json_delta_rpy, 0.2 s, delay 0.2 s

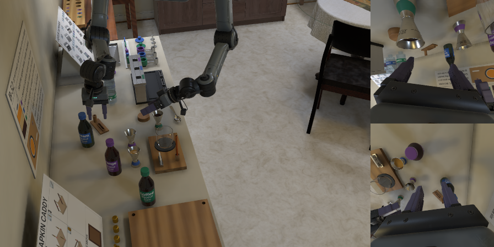R 557 -142 237, -5 -8 -100, 36 -93 6, 46. L 342 -9 130, 14 -84 -53, 95 -4 31, 88. Base. Camera 1776 506 1251, -76 -18 -62, -22 98 -3

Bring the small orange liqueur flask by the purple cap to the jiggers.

{"right": {"position": {"x": 22.2, "y": 22.5, "z": -10.2}, "rotation": {"roll": 2.2, "pitch": -0.8, "yaw": 12.1}}}
